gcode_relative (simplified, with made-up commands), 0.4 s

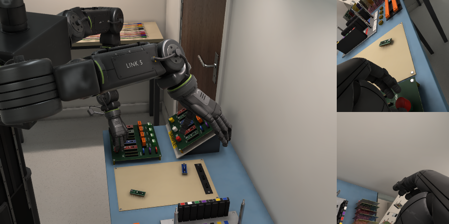R 560 -100 501, 0 0 -100, 100 0 0, 81, tips 13 -10 103, 18 89 104, 3 90 105, -11 90 102, -24 88 86. L 170 346 56, 0 0 -100, -70 72 0, 22, tips 12 -22 105, 20 -56 106, 5 -57 106, -8 -34 55, -19 -34 48. Base. Camera 640 -829 1020, -19 82 -54, 97 24 3

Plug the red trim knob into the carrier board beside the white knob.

T2 G91 G1 X8.6 Y-9.0 Z2.5 A0.0 B0.0 C0.0 S22.1
T2 M100 (little) 0.9 1.1 1.9
